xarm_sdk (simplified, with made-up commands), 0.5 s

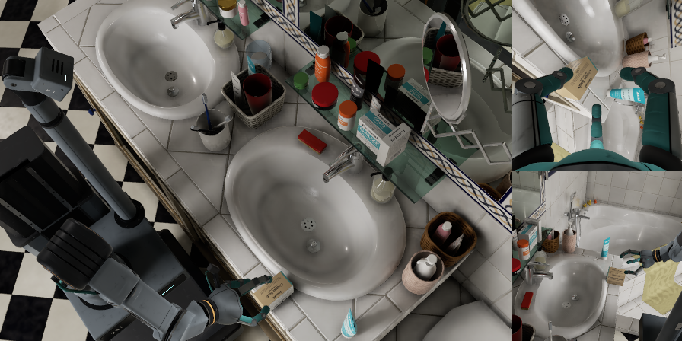R 385 303 146, 10 81 -58, 88 20 43, 78, tips 0 -47 147, 41 23 147, -41 23 147. Camera 696 187 1471, -39 21 -90, 62 78 -9
arm.set_servo_cartesian([385.4, 302.7, 146.1, 142.9, -43.9, 130.3])
arm.set_gripper_position(468)
arm.move_thumb(0.0, -47.2, 146.5)
arm.move_index(40.8, 23.5, 146.7)
arm.move_middle(-40.8, 23.5, 146.7)

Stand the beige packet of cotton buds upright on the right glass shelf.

arm.set_servo_cartesian([389.3, 299.1, 139.1, 142.5, -42.6, 130.5])
arm.set_gripper_position(470)
arm.move_thumb(0.0, -47.8, 146.6)
arm.move_index(41.5, 23.9, 146.3)
arm.move_middle(-41.5, 23.9, 146.3)
